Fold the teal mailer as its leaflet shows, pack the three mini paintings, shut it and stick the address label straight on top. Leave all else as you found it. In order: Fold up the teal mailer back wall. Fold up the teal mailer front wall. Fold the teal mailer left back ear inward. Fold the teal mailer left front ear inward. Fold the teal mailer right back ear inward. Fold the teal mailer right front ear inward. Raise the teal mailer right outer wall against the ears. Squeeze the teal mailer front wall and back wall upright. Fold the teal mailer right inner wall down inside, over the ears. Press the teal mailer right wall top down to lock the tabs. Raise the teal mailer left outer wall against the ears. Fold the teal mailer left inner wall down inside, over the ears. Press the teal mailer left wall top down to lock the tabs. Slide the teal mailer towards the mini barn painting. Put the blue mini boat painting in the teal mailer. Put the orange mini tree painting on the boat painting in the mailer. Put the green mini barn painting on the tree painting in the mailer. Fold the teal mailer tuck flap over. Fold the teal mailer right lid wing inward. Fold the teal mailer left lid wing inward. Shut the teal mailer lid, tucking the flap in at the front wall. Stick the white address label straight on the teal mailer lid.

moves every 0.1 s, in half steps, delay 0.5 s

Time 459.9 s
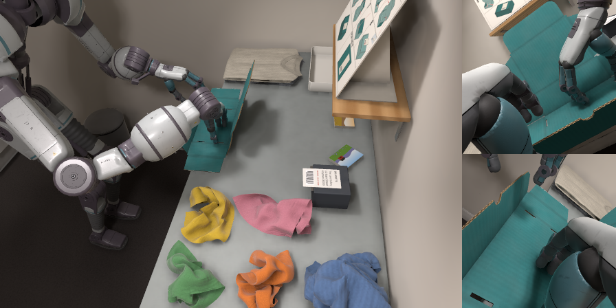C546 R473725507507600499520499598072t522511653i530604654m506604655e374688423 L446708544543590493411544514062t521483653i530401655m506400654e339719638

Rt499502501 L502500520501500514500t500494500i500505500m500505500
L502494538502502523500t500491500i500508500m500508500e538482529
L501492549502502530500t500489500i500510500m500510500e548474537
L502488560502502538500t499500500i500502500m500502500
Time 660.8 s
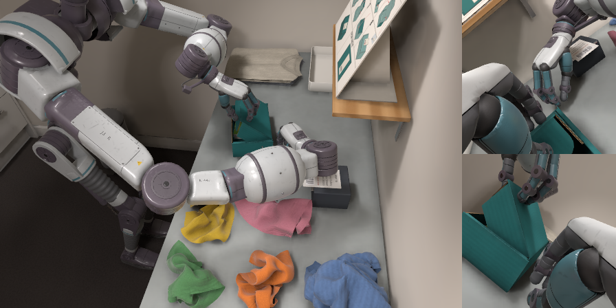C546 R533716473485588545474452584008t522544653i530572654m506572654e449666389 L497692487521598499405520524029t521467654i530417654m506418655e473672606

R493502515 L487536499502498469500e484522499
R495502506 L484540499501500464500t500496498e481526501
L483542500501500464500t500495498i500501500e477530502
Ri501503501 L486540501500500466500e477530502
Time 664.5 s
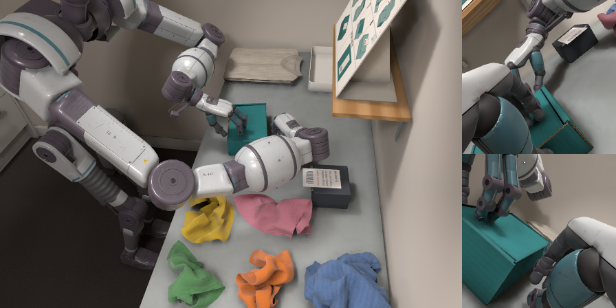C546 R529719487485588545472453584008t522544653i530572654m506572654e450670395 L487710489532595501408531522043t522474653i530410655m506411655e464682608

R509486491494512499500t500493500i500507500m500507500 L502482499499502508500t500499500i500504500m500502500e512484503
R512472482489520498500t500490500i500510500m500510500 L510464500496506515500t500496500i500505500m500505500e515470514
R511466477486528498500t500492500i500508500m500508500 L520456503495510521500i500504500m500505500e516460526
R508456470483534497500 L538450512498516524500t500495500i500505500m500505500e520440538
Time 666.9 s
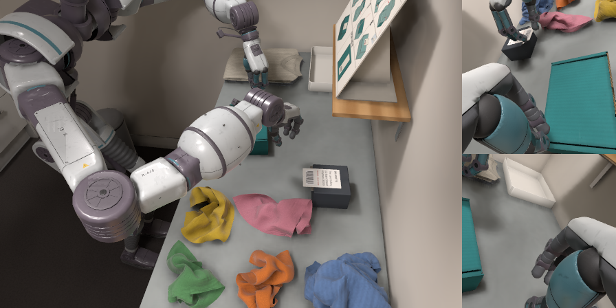C546 R530692458504600506571493570030t522533653i530583654m506583654e430637355 L510690530496600507453492588000t521452654i530435655m506435655e450635651

R497496472499532488500 Lt501500500m499498501
R496504474499526478500
R496502478501522470500 Lt500499499
R496506481501518464500
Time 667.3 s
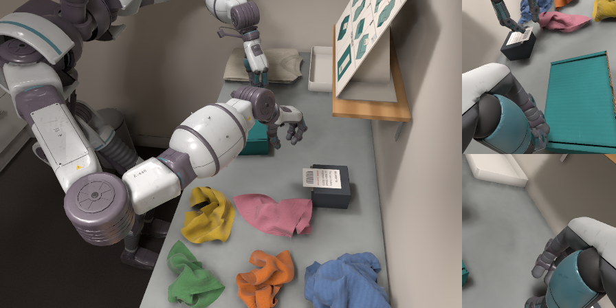C546 R530690452502600503588497548030t522533653i530583654m506583654e428636353 L511690530496600507454492588000t521449652i529436654m506439653e451635650

R496510481503518463500
R497510482502516462500
R498510480502518462500
R499510481502518462500 Li500502499
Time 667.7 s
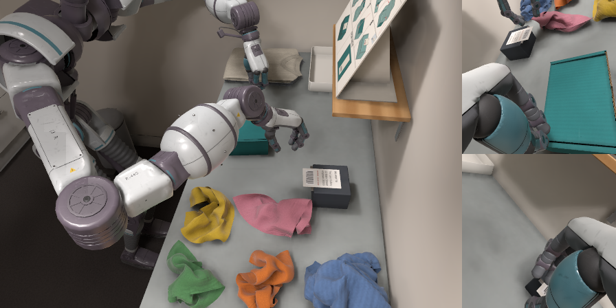C546 R530689446509600501596491526030t522533653i530583654m506583654e424636350 L511691530496600507454492588000t521450653i530435655m506437654e451635650

R499510481502518462500e460554502 Lt501498500
R499510481502516462500
R499512481500518463500 Lt501497500i499502499
R499514481501518464500
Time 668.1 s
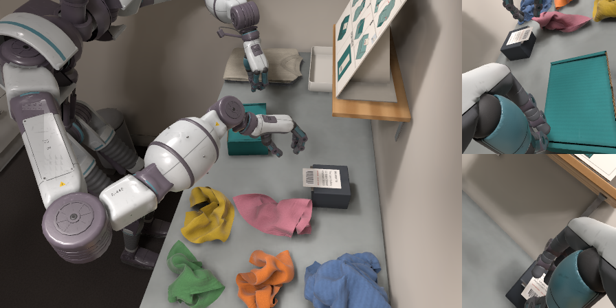C546 R530689442533594500593467514030t522533653i530583654m506583654e414645348 L510690530496600507454492588000t521451652i530436655m506437654e451635650

R500512483501516467500
R501510487500512473500
R500508493500508480500
hold
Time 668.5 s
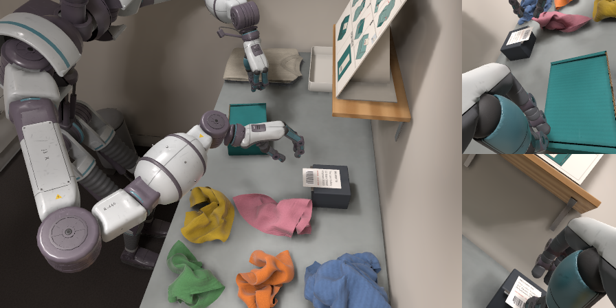C546 R531690438556583497583444502030t522533653i530583654m506584654e406655348 L511690530496600507454492588000t521451653i530436654m506437654e451635650

hold
Lt501498499
Li500502499
R500502500500502500500
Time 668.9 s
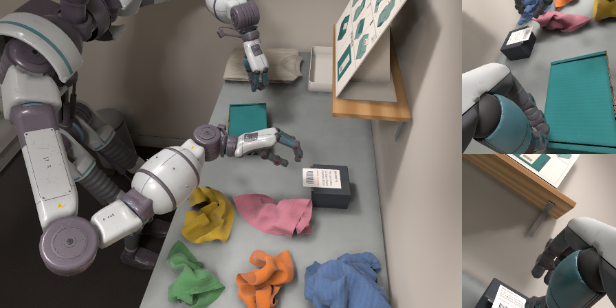C546 R532691434572569492568427493030t522533653i530583654m506584654e400666351 L511690530496600507454492588000t521450653i530436654m506437654e451635650

hold
hold
hold
Li500502500
hold
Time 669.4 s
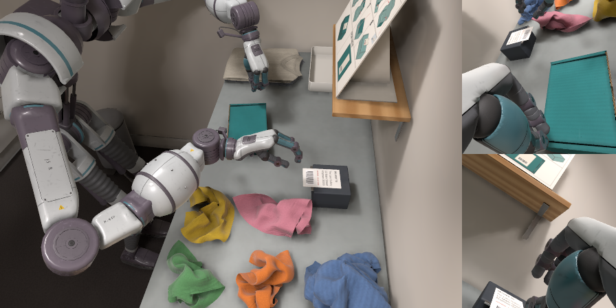C546 R532691434575566490565424491030t522533653i530583654m506584654e399668352 L511690530496600507454492588000t521451653i530436654m506437654e451635650

hold
L498498501
Li500502499
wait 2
R503516500
R508536501e502508506
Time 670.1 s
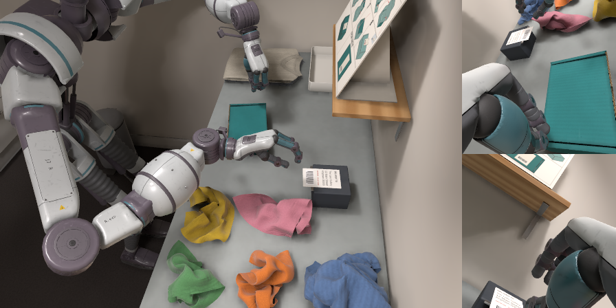C546 R532692434575565490565424491030t522533653i530583654m506584654e400669352 L511690530496600507454492588000t521450652i530436655m506437654e451635650

R517562500e505520514
R527574500e508528521 Li500503499
R533576498e512532523
R539558496500498500500
R541536495
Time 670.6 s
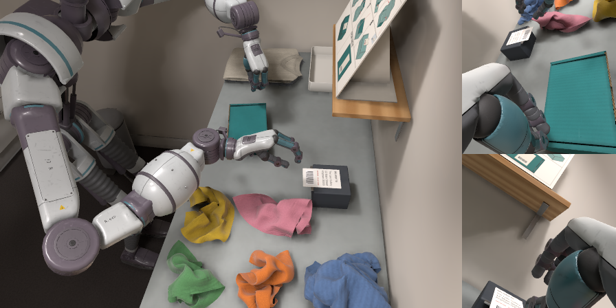C546 R532692434575565490565424491030t522533653i530583654m506584654e400669352 L510690530496600507454492588000t521451652i530436655m506437654e451635650

R540516494 L500500500
R531504495
R520502498
Li500502500
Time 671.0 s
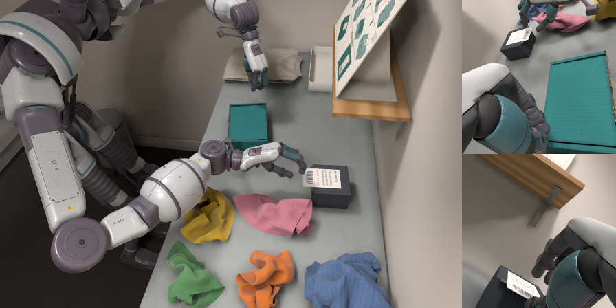C546 R537706434575566490565424491030t522533653i530583654m506584654e401674356 L510690530496600507454492588000t521451652i530436654m506437654e451635650

hold
Li499502499
Rt500505500i500498500m500497500
Rt500507500i500496500m500495500
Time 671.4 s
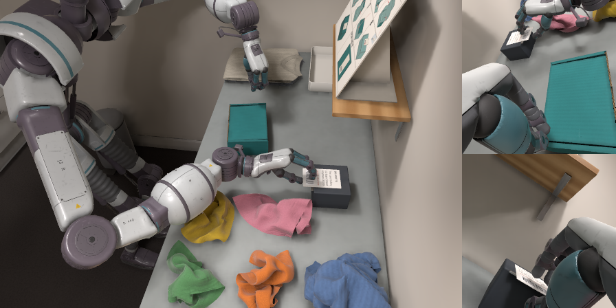C546 R544711433575566491565425492030t522533653i530583654m506584654e405677359 L510690530496600507454492588000t521451652i530436654m506437654e451635650

Rm500495500 Li500502499
Rt500505500i500496500m500495500
Rt500505500i500496500m500495500
Ri500496500m500495500
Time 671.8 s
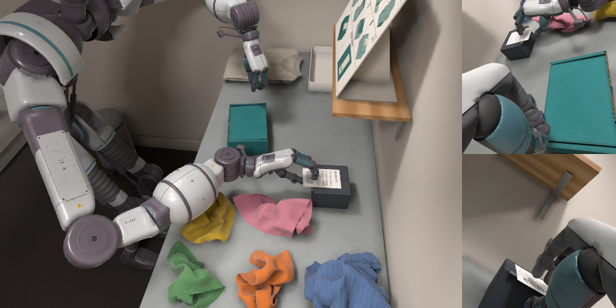C546 R545711433575566490565425492030t522533653i530583654m506583654e406677360 L510690530496600507454492588000t521451652i530436655m506437654e451635650

Rt500505500i500496500m500495500
Rt500505500i500496500m500495500
Rt500505500i500496500m500499500
Rt500506499i500496500m500500499
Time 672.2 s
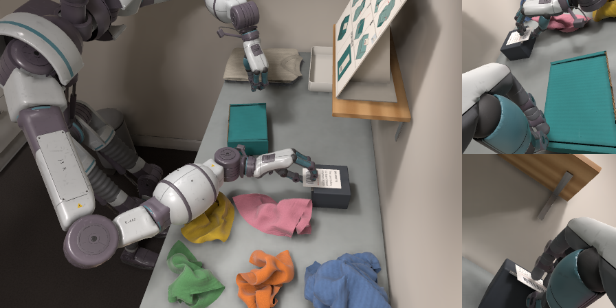C546 R545711433575566490565425492017t522541653i530578654m506577655e406677360 L510690530496600507454492588000t521451652i530436654m506437654e451635650

Rt500501499i500496500
Rt500503499i500499500m500497499
Rt500507498i499496498m500495499
Rt501512496i499494497m500495498
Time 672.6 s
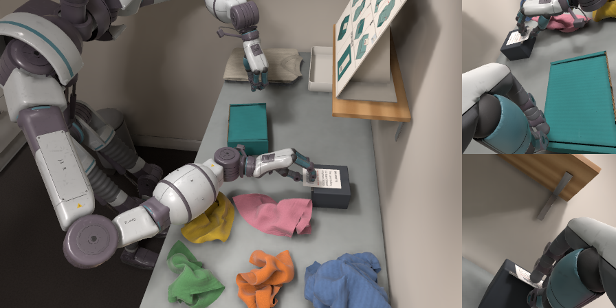C546 R545710433575566490565424492008t522545654i530573654m506573655e405677360 L510690530496600507454492588000t521451652i530436654m506437654e451635650

R502500499t501512496m500495498
R500498500t501508498i500493498m500494498
R496492501
R491480501500500500500t501506498e499488491
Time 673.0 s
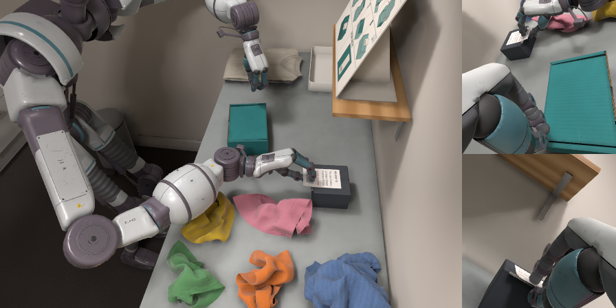C546 R545710433575565490565424492005t522547653i530572655m506573654e405677360 L510690530496600507454492588000t521451652i530436654m506437654e451635650

R484466502500500497500t501507498i500492498m501494498e496484488
R477452502498500494500i500493498e491484484
R474446504499500491500e487486485
R472438505499500491500i500495498e487486485
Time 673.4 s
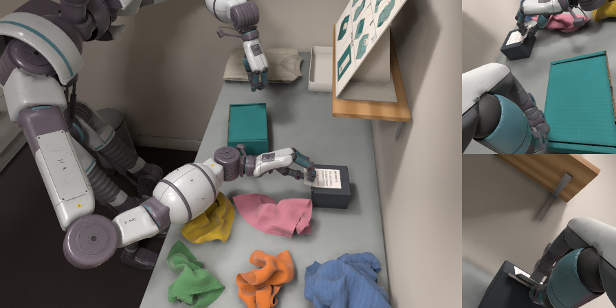C546 R545710433575565490565424492000t521552652i530571654m505572655e405677360 L510690530496600507454492588000t521451652i530436654m506437654e451635650

R471434504499500491500t500508497m500496498e486482483
R469434505500500493500i499494498e486482483
R471442504500500493500e488484487
R478456504e492488489
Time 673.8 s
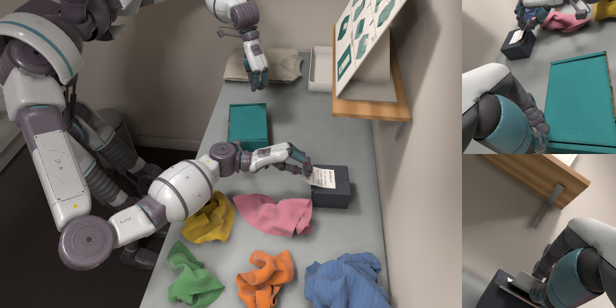C546 R542703433577563490563423492000t522552652i530569654m506569654e404674357 L510690530496600507454492588000t521451652i530436654m506437654e451635650

R487476502e495494494
R496488501499500498500e499496498
hold
hold
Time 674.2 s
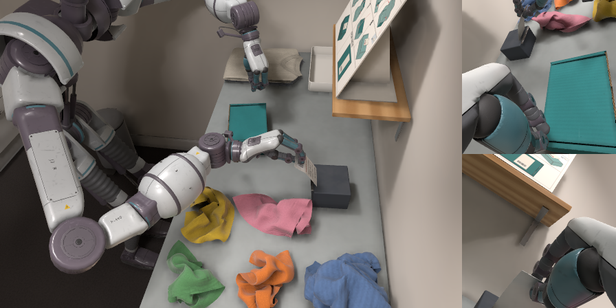C546 R536689434580559490558419492000t522552652i530569654m506569654e402671354 L510690530496600507454492588000t521451652i530436654m506437654e451635650

hold
R493502515
R485502531
R470504558
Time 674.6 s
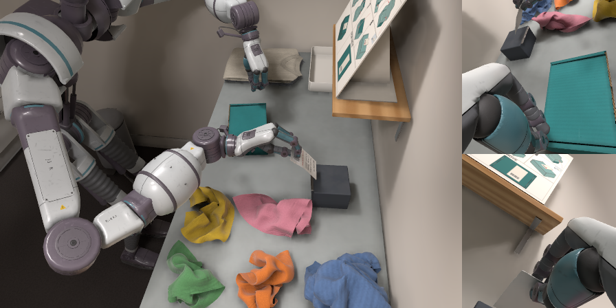C546 R534684434581557489557418493000t522552652i529569654m506569654e400669352 L510690530496600507454492588000t521451652i530436654m506437654e451635650

R461502580e522534531 L500500500
R453504595e528540539 L502502496
R451504599500498500500e530544545 L506506491
R451506599500496500500e525548549 L510512483
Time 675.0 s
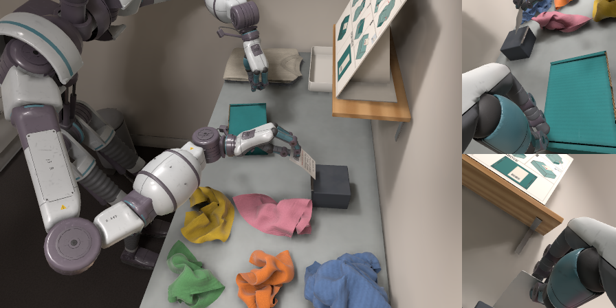C546 R533685436581557490557418493000t522552652i529569654m506569654e400669353 L510690530496600507454492588000t521451652i530436654m506437654e451635650

R451506599500494500500e525548551 L512516476500498500500
R451504599500494500500e527546555 L515518472
R449506601500494500500t500507498m500496498e525548558 L515518472
R450504602500494500500e526548563 L512514479
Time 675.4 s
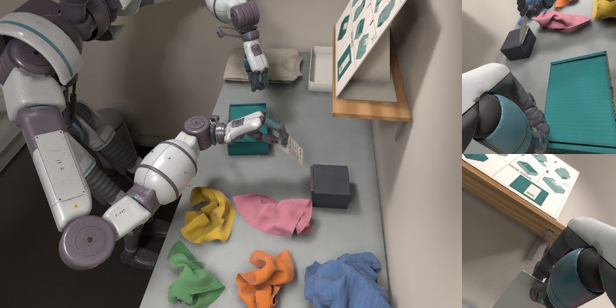C546 R525685452581557490557418493000t522552652i529569654m506569654e404676358 L511690529496600507454492588000t521451652i530436654m506437654e451635650

R451504599500494500500e522546565 L509508486
R451504597500494500500e522544565
R454504590500494500500e518542563
R465502572500494500500e515532551 L500500500
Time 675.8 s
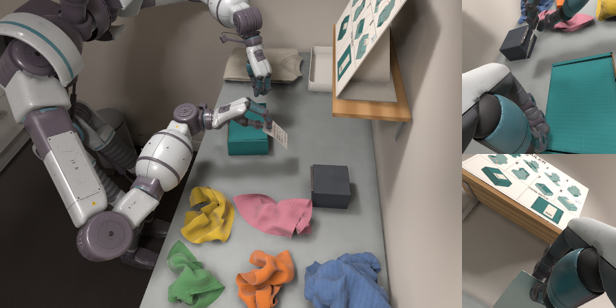C546 R515686471582557493557418495000t522552652i529569654m506569654e409685368 L513694524496600507453491588000t521451652i530436654m506437654e454638647

R478502548e509520536
R489502523
hold
R499500498501498502500
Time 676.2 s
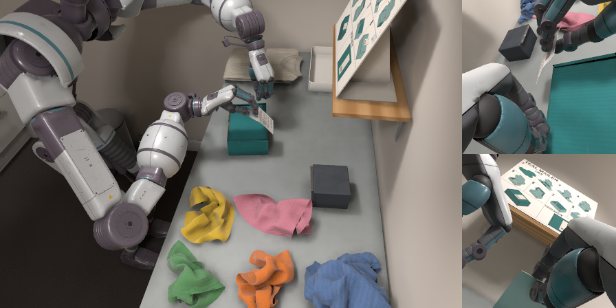C546 R505687491582557496557418497000t521552652i529569654m506569654e413695381 L515695522496600508453491588000t521451652i530436654m506437654e457640644

hold
hold
hold
R498508501
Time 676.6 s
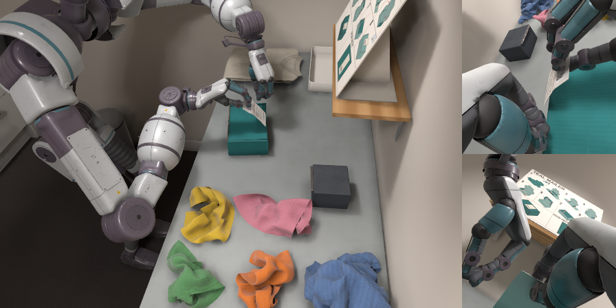C546 R500687500582557497557418498000t521552652i529569654m506569654e416699390 L515695522496600507453492588000t521451652i530436654m506437654e457640644

R494516502
R487528502500498500500
R484534502500496500500 L499500498
R484538502e483504490 L497500492
R484536502e486504495 L497502485
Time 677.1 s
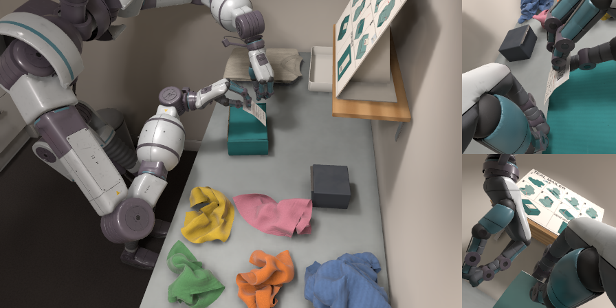C546 R500687500582557498557418498000t521552652i529569654m506569654e415699389 L515695522496600507453492588000t521451652i530436654m506437654e457640644

R484536502 L496504471
R483536500 L494506460
R483536500 L489508451
R484532499 L490508448
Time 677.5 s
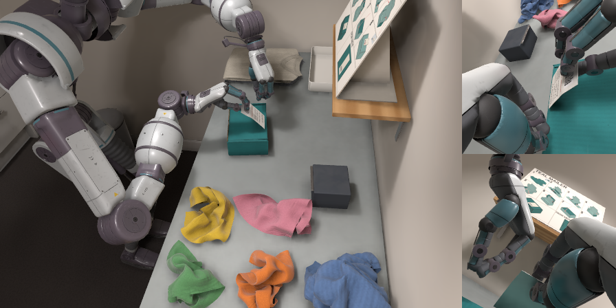C546 R498692500582557499557418499000t521552652i529569654m506569654e412701388 L515695522496600507453492588000t521451652i530436654m506437654e457640644

R488526501e490504497 L490510448
R493518500 L491512453
R497510500 L491516457e522514469
L494520460
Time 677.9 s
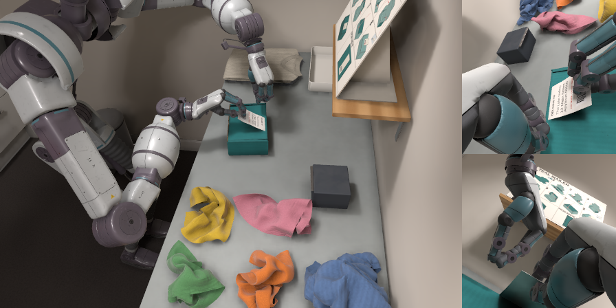C546 R495699501582557500557418499000t521552652i529569654m506569654e409702388 L514696517496600507453492588000t521451652i530436654m506437654e460643641

R500500500 L494520465
L494526475
L496526484
L497526492
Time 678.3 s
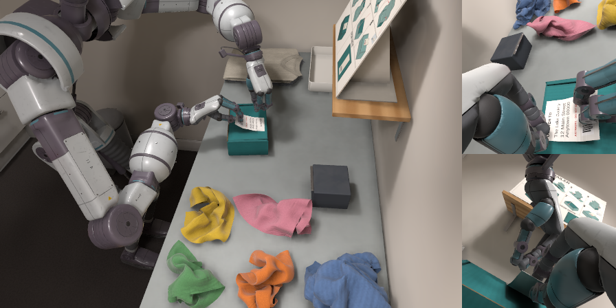C546 R492704501582557500557418499000t521552652i529569654m506569654e406703387 L512698507496600507453491588000t521451652i530436654m506437654e466647634

L500520497
L500514500
hold
hold
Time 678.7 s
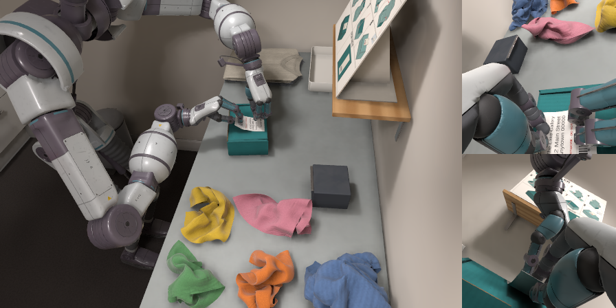C546 R492705500582557500557418499000t521552652i529569654m506569654e406703387 L511702500496600508453491588000t521451652i530436654m506437654e469650628

Ri500493497m500495498
hold
hold
L500504500
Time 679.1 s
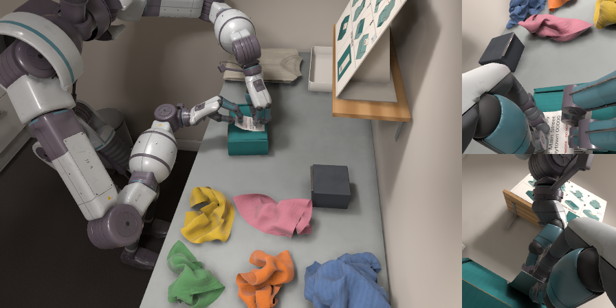C546 R492705501582557500557418499000t521552652i529569654m506569654e406703387 L510706499496600507453491588000t521451652i530436654m506437654e469653627

L500508500t501499500
L500514500i500501500
L500516500
hold
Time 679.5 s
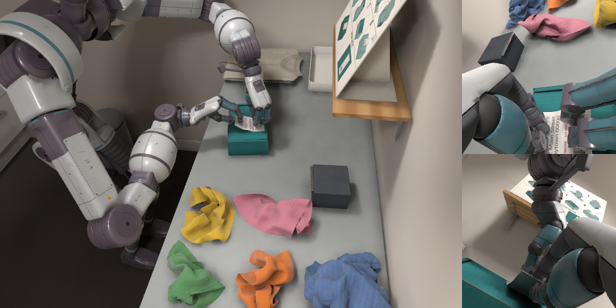C546 R492705501582557500557418499000t521552653i529568654m505568654e406703387 L510707499496600507453492588000t521451652i530436654m506437654e468653628

hold
L500514503
Lt501498499i501499500
hold
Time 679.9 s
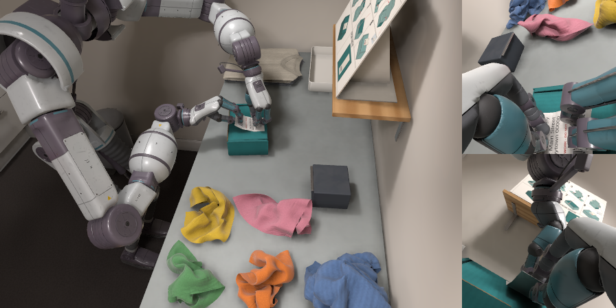C546 R492705500582557500557418499000t521552653i529568654m505568654e406703387 L510707499496600507453492588000t521451653i530437654m506437654e468653628

hold
hold
Rt500505498i500495498m501497498
Rt500502499i500498499m500499499
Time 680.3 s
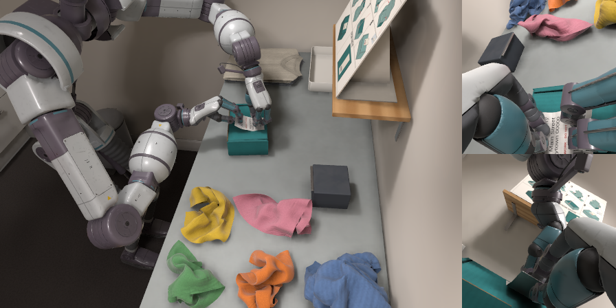C546 R492705501582557500557418499000t521552653i529568654m505568654e406703387 L510707498496600507453492588000t520452653i530438654m506437654e468653627

Rt500499500i500501500m500501500
hold
Rt500499500i500501500m500501500 Li500498500
Rt500499500i500501500m500501500 Lt500498499
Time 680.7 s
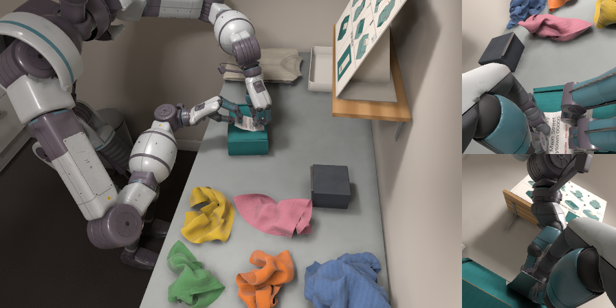C546 R492705501582557500557418499000t521552653i529568654m505568654e406703387 L511707499496600507453492588000t521452652i530438653m506437653e468653627

Rt500497500i500503500m500503500 Li500498501
Rt500490500i500508500m500507500 L498516501
Rt500484500i500511501m500510501
Rt500480500i500513501m500512501
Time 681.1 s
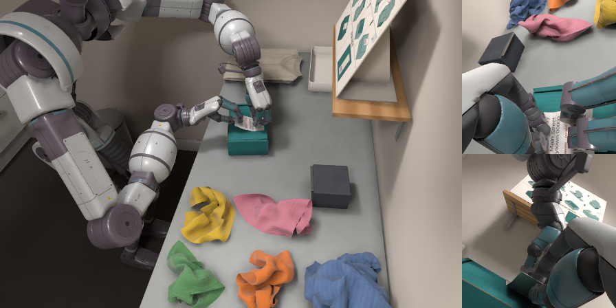C546 R492705501582557500557418499000t521550653i530569654m505569654e406703387 L511707499496600507453492588000t521452652i530438653m506437653e468653627

Rt500479499i500513501m500512501 L498514504
Rt499482499i500508500m500507500
Rt499483500i500503500
Rt499484501
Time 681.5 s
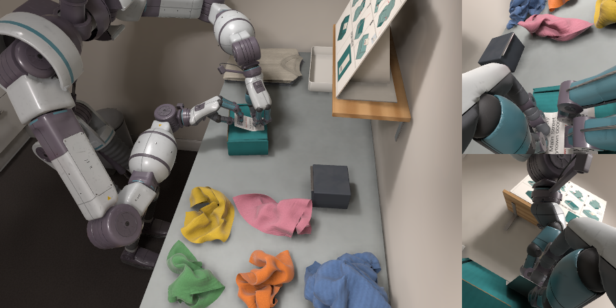C546 R492705500582557500557418499010t522544653i530574654m505574654e406703387 L511707498496600507453492588000t520452652i530438653m506438653e468653627

Rt499485501i500499500
R497504502t499485501
R498504501 Lt501498500
R498504501t499486502 Lm500499501
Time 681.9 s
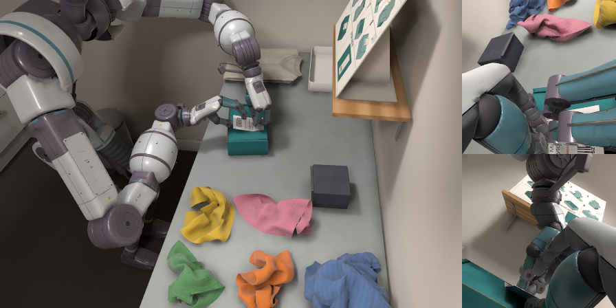C546 R493704500582557500557418499036t522531651i530588655m505587655e406703387 L510707498496600507453492588000t520452652i530439653m506438653e468653627

R500502500
R501502502t499487502 Lt501498499
R503502500t499488502
R504502499
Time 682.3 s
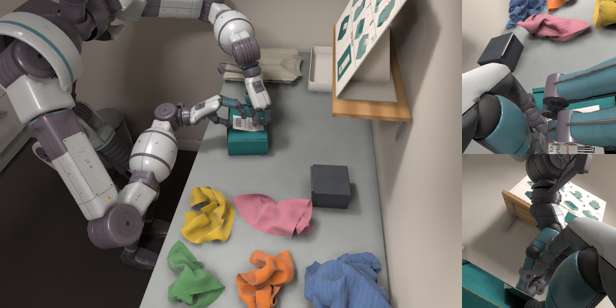C546 R493703500582557500557418499038t522529651i530588655m505587655e406703387 L510707498496600507453492588000t520452652i530439653m506438653e468653627

R504500499t499491502
R504500499
R504500499t499493501 L502516503
R503500500t499495500
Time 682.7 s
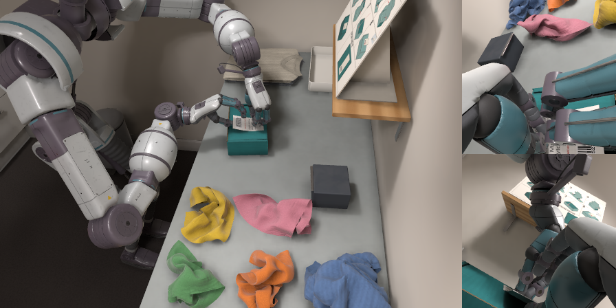C546 R493703501582557500557418499041t521526652i530587655m505587655e406703388 L510707499496600507453492588000t520453652i530439653m506438653e468653627

R498498501t499496500
R490498500t499498500
R480496500t499499500 Li501496501
R468496501t499501500e489504495
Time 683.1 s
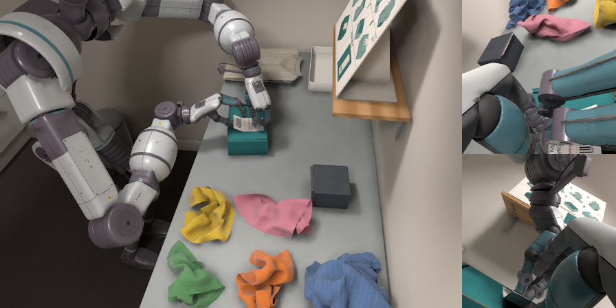C546 R493702501582557500557418499043t521524654i530587655m505587655e407703388 L510707499496600507453492588000t520453652i530439653m506438653e468653627

R460496502t499502500e488506497 L502514503
R462496502t500504499e486506498 Lt501488497i500502500m500501500
R470496502t500504499e487506499 Lt503478492i499509496m500504498
R488500501t500504499 Lt504473489i499512494m501505497
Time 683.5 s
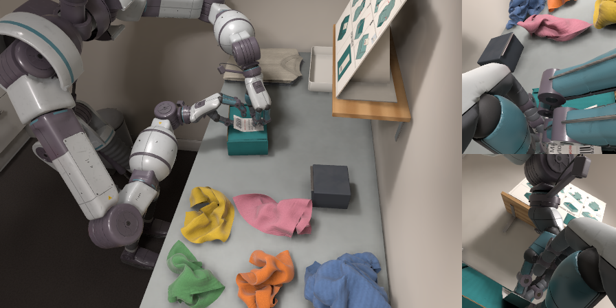C546 R492702501582557500557418499044t521523654i530587655m505587655e406703388 L510707498496600507453492588000t520453652i530439653m506439653e468653627

Li499512494
Rt500502500 Li498512495
L498516501t504476490
hold
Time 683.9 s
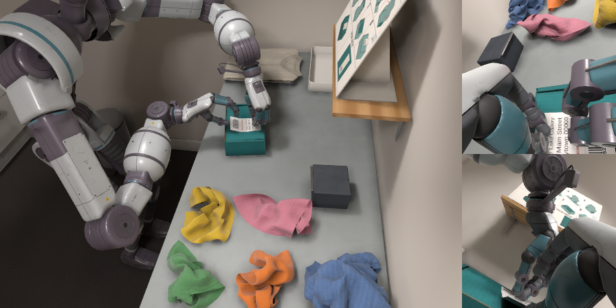C546 R485701501582557500557418499042t521525654i530587655m505587655e404704387 L510707499496600507453492588000t520452652i531440653m506439653e468654627

R496500498t500497500i500503500m501504500 L500514503
R488500494t500497500 L500510503t505475490i497512494
R475498489 L500502503
R460496482m500501500 L497490502
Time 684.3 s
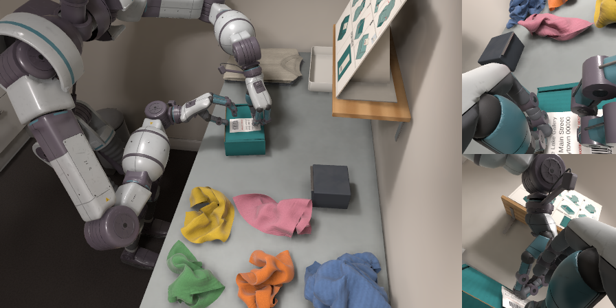C546 R485701501582557500557418499039t521528653i530587655m505587655e403704387 L511708499496600507453492588000t520449651i533441652m507440652e468654627

R448494476e466492473 L488484501
R440494474e463490470 L473482500m500506497
R440492474e462490471 L458490500
R441494476e459494473 L451502503
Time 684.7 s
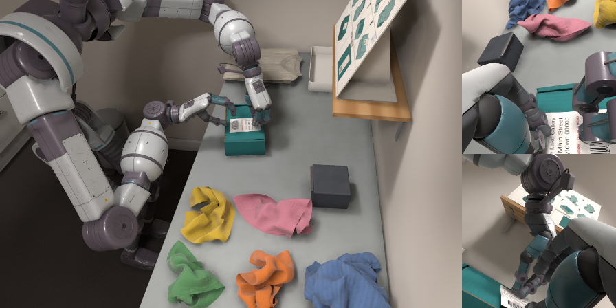C546 R483701500582557500557418499044t521526654i530590655m506590655e402704387 L510707499496600507453492588000t519449651i531441653m507439653e468654627

R452494478e464494477 L457512502t504479492i499512495m500505498
R464496484e476496483 L471520501t503486495i499507497m500502499
R479498491 L487522499t502494498i499503499m499500500
L496524501t501502500i499498501m499497501
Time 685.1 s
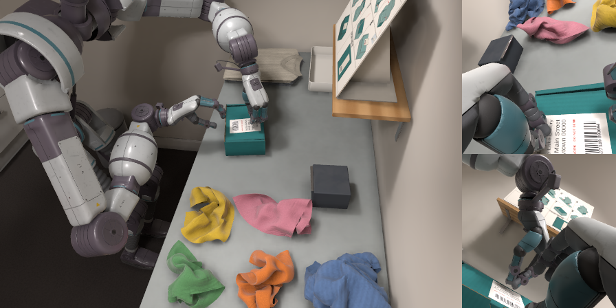C546 R472699495582557500557418499044t521526653i530590655m506591655e396703382 L507705499496600507453492588000t519448651i531439653m506439653e468653628

L500518500t501502500i500498501
L500518503m500498501
L500516503t501499499
L500510503i501496501
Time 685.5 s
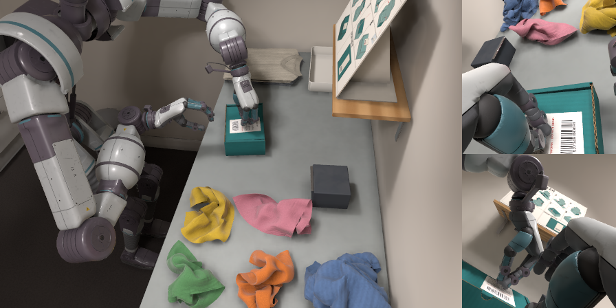C546 R463698491582557500557418499044t521526653i530590655m506591655e389702377 L499707499496600507453492588000t519448652i531438654m506438653e466654630

L498502501m500499501
L497490502
L487482502
R500500500 L473480500t502495499i500502499m500501499
